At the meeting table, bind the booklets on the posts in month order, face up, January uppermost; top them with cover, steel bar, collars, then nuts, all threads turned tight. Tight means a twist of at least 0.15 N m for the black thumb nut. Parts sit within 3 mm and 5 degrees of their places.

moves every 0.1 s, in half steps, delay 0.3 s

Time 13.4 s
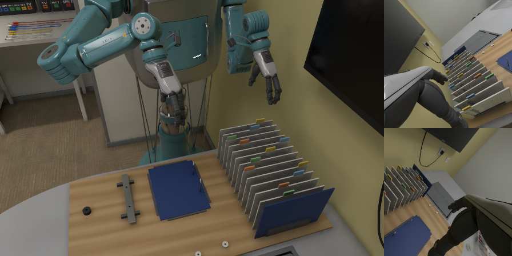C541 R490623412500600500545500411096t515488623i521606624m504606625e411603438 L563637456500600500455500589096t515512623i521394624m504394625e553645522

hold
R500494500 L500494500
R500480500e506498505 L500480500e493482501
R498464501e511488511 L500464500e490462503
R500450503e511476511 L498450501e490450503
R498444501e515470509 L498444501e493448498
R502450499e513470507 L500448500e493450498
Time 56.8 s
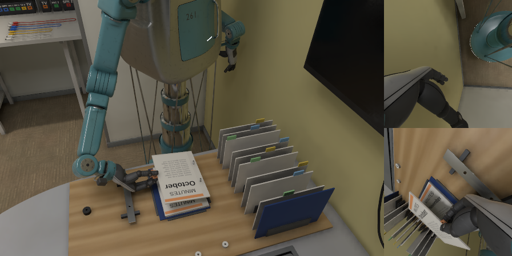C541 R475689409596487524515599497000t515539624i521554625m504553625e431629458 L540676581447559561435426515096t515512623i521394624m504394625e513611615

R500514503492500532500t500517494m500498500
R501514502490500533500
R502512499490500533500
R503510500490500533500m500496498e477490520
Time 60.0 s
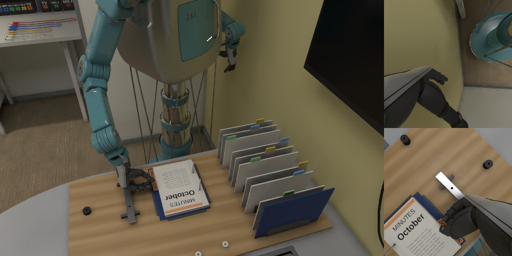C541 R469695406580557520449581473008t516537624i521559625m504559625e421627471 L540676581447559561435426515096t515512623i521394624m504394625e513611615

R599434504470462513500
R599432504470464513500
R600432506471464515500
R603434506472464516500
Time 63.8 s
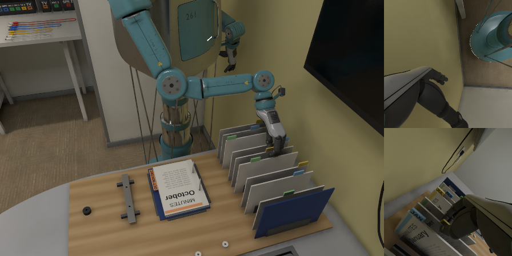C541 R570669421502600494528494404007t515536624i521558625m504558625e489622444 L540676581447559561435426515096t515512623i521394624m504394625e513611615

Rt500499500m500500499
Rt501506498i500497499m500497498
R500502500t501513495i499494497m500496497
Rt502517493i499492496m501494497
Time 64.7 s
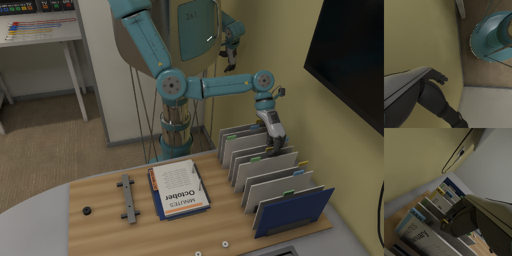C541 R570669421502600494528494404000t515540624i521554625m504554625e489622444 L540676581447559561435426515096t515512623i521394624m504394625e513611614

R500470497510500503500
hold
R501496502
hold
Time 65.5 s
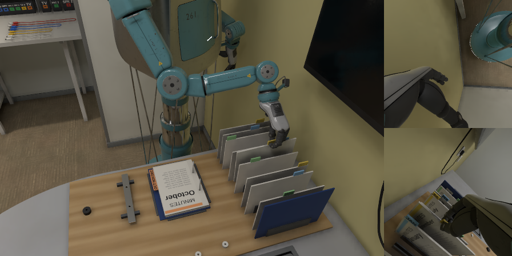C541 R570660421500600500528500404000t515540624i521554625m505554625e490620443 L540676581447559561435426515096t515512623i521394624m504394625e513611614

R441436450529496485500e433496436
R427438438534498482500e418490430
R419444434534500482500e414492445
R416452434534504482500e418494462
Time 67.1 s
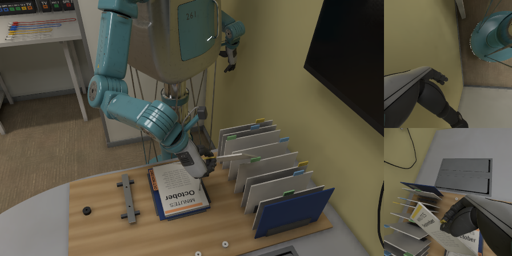C541 R515645385551553568518571432000t515540624i521554625m505554625e443619426 L540676581447559561435426515096t515512623i521394624m504394625e513611614

R429566522545534490500t502516494m500495499
R431562528545534490500
R434560536545534490500
R437556539544534491500
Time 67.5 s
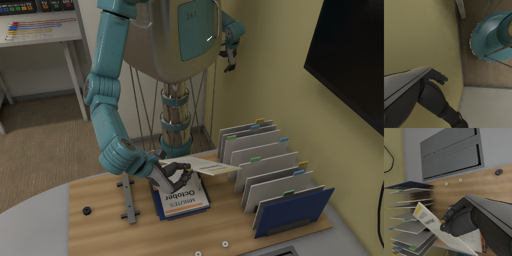C541 R499657387570523568511590458000t515539624i521554625m505554625e437622433 L540676581447559561435426515096t515512623i521394624m504394625e513611614

R442550540541532494500
R454542535535526496500
R466534531528520496500
R477528523519516498500
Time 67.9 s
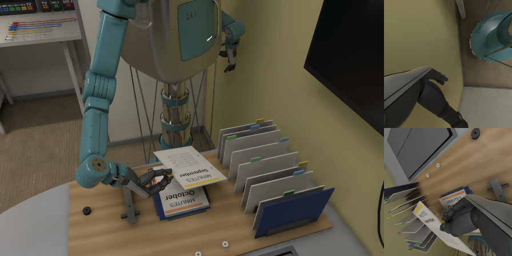C541 R486669393586497551511598487000t515539625i521554625m505554626e433625441 L540676581447559561435426515096t515512623i521394624m504394625e513611614

R483522518514512499500
R490518510509506498500
R496516505504502499500
R498512501
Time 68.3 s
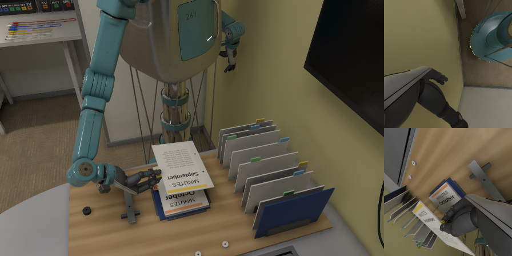C541 R478676399593486535513599505000t515539625i521554625m505554626e431627447 L540676581447559561435426515096t515512623i521394624m504394625e513611614

R500508500
R500504500500500500500
hold
hold
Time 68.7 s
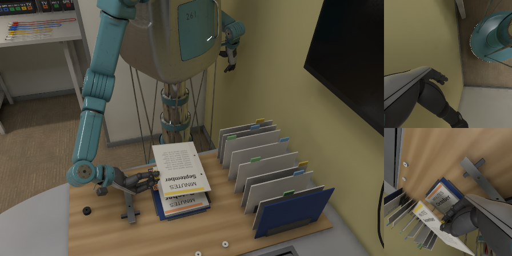C541 R477679400594484531514599509000t515539625i521554625m505554626e431627447 L540676581447559561435426515096t515512623i521394624m504394625e513611614

hold
hold
hold
hold
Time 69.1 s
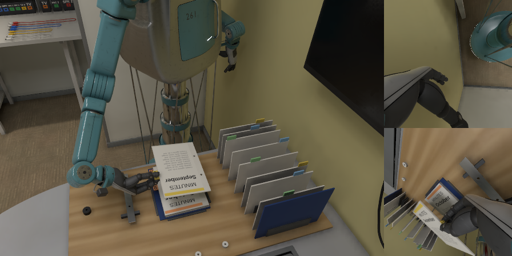C541 R477680400594484531514599509000t515539625i521554625m505554626e431627447 L540676581447559561435426515096t515512623i521394624m504394625e513611614

R498512501495502494500
R496526501490504487500
R497528500491502489500
R500522497
R502518499
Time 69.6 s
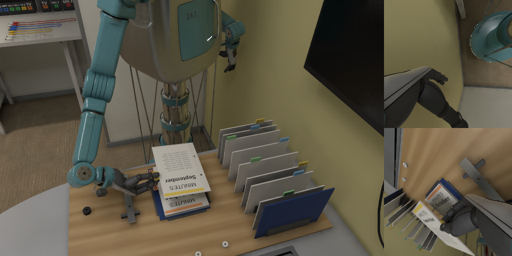C541 R477681400594483531515599508000t515539625i521554625m505554626e432627446 L540676581447559561435426515096t515512623i521394624m504394625e513611614

R500516500
R500512500500498500500t501516493i500493497m500495497
R500508500500494500500
R500506497500492500500
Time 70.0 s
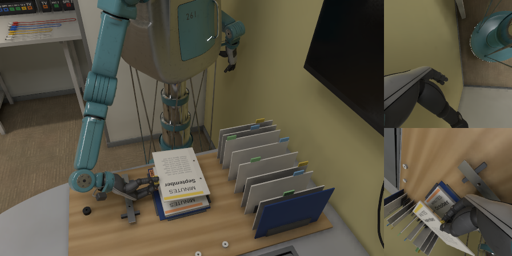C541 R476686400593480531520598504000t515539625i521554625m505554626e434625440 L540676581447559561435426515096t515512623i521394624m504394625e513611614

R502506499500492503500
Ri499494498
R498502501498500504500
R498502501498504504500
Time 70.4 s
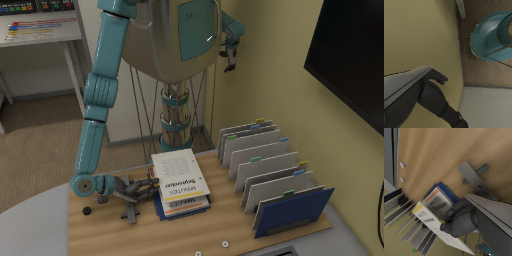C541 R476688400592480534520598504000t515539624i522553624m504554625e437623434 L540676581447559561435426515096t515512623i521394624m504394625e513611614

R500502503499504506500
R500500500500504503500
hold
hold
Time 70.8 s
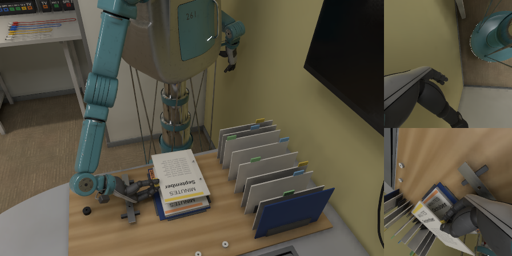C541 R476689400592483534517599503000t515539624i521554625m504554625e436623435 L540676581447559561435426515096t515512623i521394624m504394625e513611614

R500504500497500510500
R498510501494500522500
R500514503493500530500
R501514502490500533500
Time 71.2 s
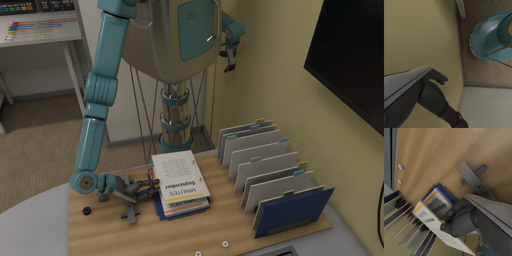C541 R476689400593485533515599503000t515539624i521554625m504554625e435625438 L540676581447559561435426515096t515512623i521394624m504394625e513611614

R501510502490500533500
R501508502491500535500
R503504500491500535500
R503500500490500533500
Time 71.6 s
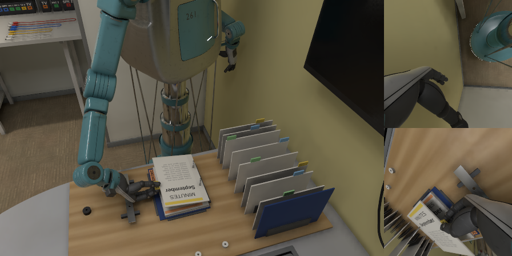C541 R476692400594505533496600497000t515540624i522554625m504554625e432627448 L540676581447559561435426515096t515512623i521394624m504394625e513611614

R503500500492500526500
R501500502493500518500t501511496i499494498m500496498
R500500500497500510500t500504499i500498499m500498499
R500500500t500499500i500501500m500500499
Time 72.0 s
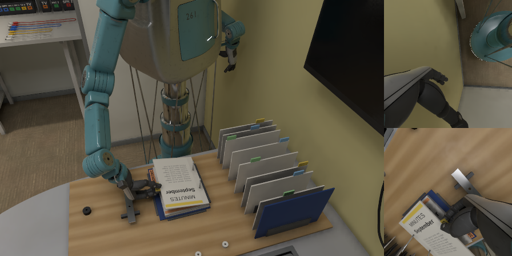C541 R477694400589533532469594490000t515540623i522554625m504554626e428628454 L540676581447559561435426515096t515512623i521394624m504394625e513611614

Rt500499500i500501500m500501500
Rt500498500i500502500m500501500
Rt500498500i500502500m500502500
Rt500497500i500503500m500503500
Rm500503499
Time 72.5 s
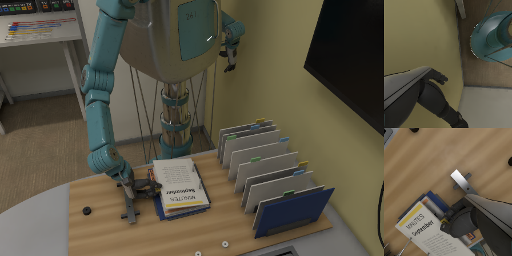C541 R477695400587539531463592488002t515539624i522556625m504556626e428628456 L540676581447559561435426515096t515512623i521394624m504394625e513611614

hold
Rm500500499
Rm500499500
hold
hold
